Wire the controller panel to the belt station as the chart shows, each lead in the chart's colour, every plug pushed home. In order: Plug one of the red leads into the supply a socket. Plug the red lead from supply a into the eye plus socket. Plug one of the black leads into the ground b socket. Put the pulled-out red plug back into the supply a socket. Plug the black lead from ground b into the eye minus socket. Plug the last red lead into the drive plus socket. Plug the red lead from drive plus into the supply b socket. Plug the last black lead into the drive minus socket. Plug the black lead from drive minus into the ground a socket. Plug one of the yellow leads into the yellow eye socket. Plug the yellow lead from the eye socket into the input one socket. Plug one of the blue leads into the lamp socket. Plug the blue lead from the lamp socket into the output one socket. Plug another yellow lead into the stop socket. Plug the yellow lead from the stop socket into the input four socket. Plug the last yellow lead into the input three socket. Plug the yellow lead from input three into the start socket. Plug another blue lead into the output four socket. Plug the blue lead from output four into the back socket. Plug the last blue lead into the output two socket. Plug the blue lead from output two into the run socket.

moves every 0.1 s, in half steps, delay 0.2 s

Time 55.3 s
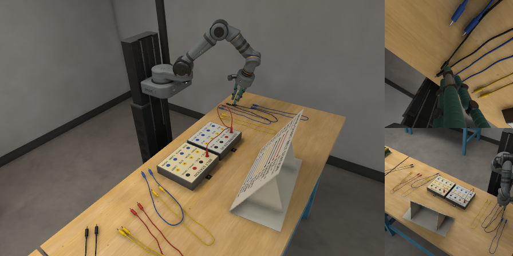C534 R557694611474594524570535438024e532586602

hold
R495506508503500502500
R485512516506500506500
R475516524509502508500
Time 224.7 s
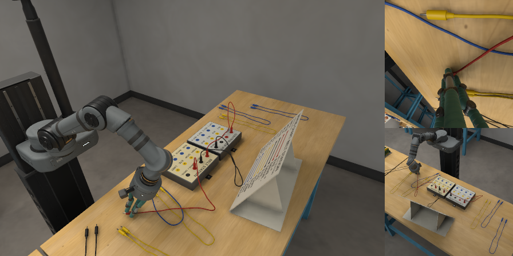C534 R431703416452588504587548491015e423602430

hold
hold
hold
R499494497495500497500
R500482500491500492500
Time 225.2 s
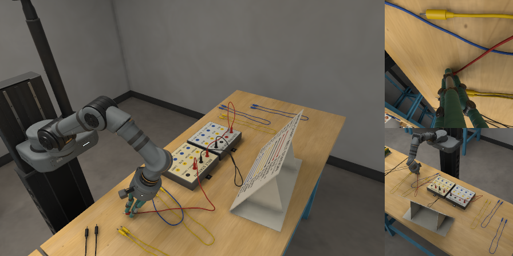C534 R431703415452588504587548491014e423602430

R502464508485502486500
R509450515480504480500
R524444532476504478500
R539444550477502480500
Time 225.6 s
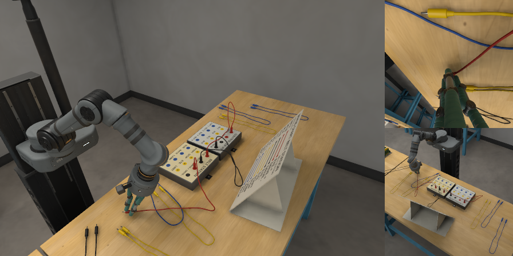C534 R431697416460592497591539486014e416591436

R552446563477500480500
R556448568477500480500
R558448569480500480500
R558446569483498479500
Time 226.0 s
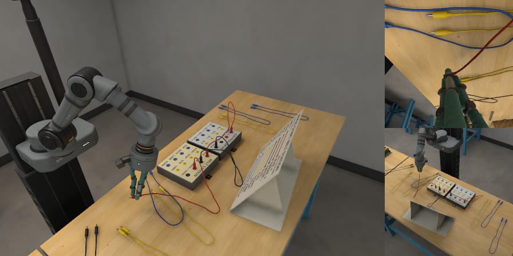C534 R439687425474595482595522480014e411582447

R559448567483496479500
R559448567483496479500
R558450569483496479500
R560456570483496479500
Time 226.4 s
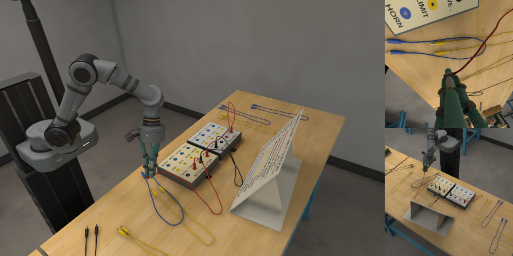C534 R452675440490594468598504480014e408577462

R563470572485496479500
R566484574490494479500
R570494576494494477500
R569500578495494475500
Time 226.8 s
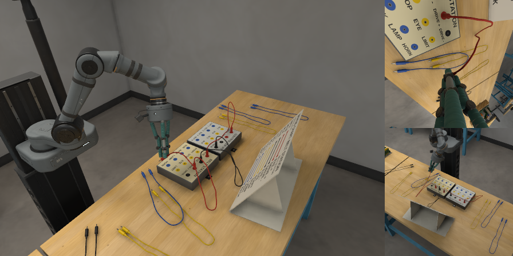C534 R467665458507589455597484484014e410577478

R569502578495494475500
R570502579495492475500
R570502576498492475500
R569502578503494473500
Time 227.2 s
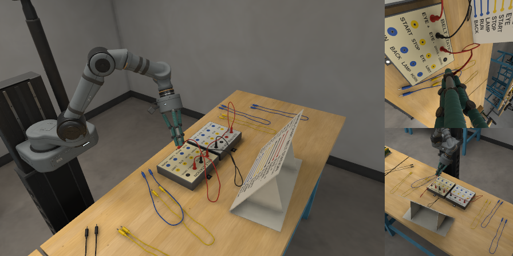C534 R482665475524584452593466488014e415581490

R569502578504494472500
R571502577504494472500
R571502577506496473500
R571502577507496471500
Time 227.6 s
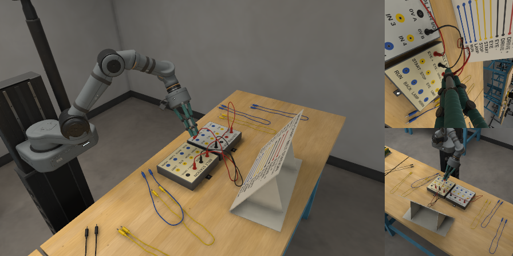C534 R498666492542578454585449492014e420587500

R570502576506496468500
R570504576508498469500
R568510575509498468500
R564520566510498466500e520562532
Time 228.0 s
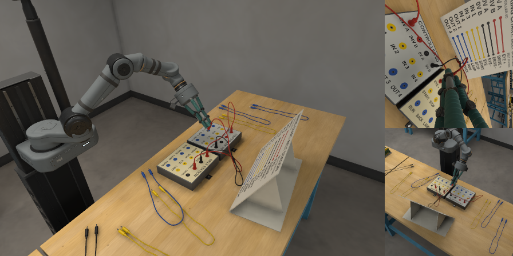C534 R513666509559569458573432490014e424597511

R549540549510500466500e513566520
R534558525511502469500e511570509
R524566506509500472500
R517562492506500480500
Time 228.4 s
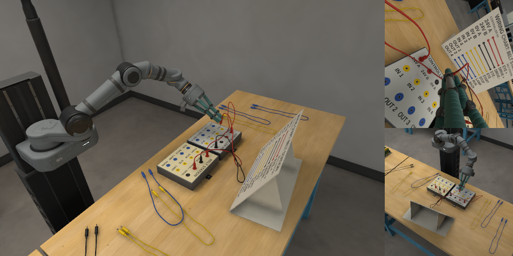C534 R525671521572558461557419485014e428607517

R514542485505500489500
R512524486
R508510491
hold
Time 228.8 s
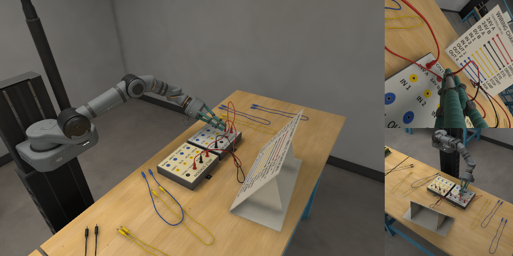C534 R529683521580548463543412480014e429620516

hold
hold
R498500499
hold
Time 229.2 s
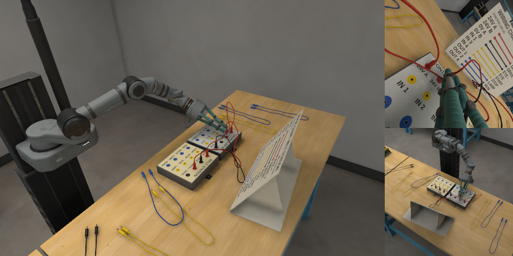C534 R530684520580548463543412480014e430621516

hold
R504500491502500501500
R507502478504500501500
R506504473504500501500
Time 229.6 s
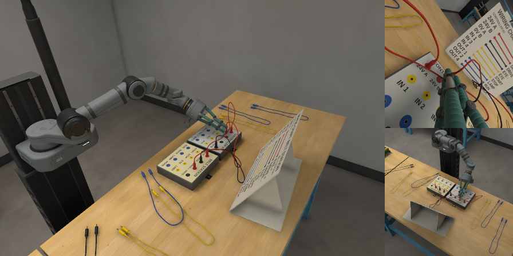C534 R530684520580548463544412480014e430621515

R502508475504498501500
R496510488
R489510498
R485506509
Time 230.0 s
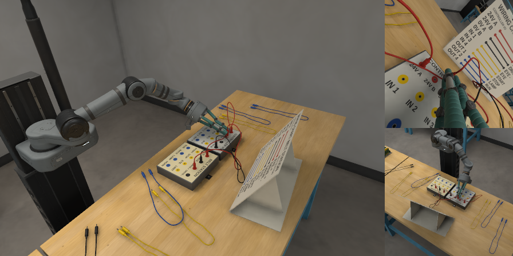C534 R531686515580549465544413477014e430620510

R484502513500502500500
R495500518
R507500522
R511502517
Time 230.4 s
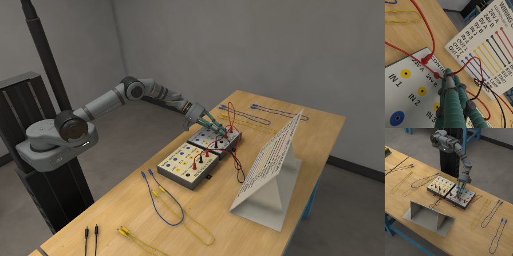C534 R528687517580549465544413477014e429620512

R508500513
R506498506
hold
hold
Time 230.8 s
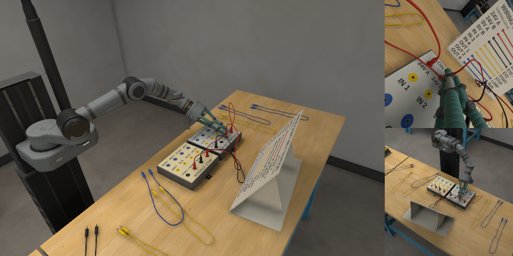C534 R530687520579549465544413477014e430622515

hold
hold
hold
hold
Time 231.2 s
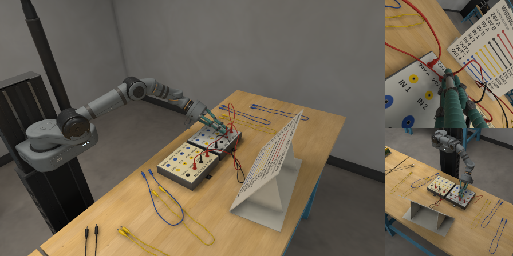C534 R530687520579549465544413477014e430622515

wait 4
R500502500502500501500
hold
R501504498
R501508498
R502510501
R500510500
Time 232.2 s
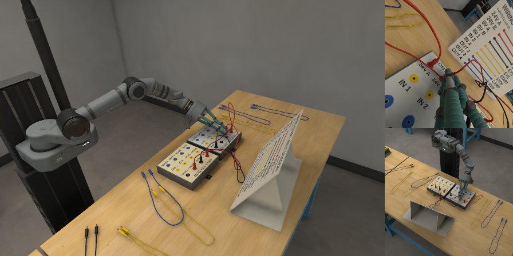C534 R530687520579550465544414476014e430622515

R500508500
hold
hold
R500506500506498516500
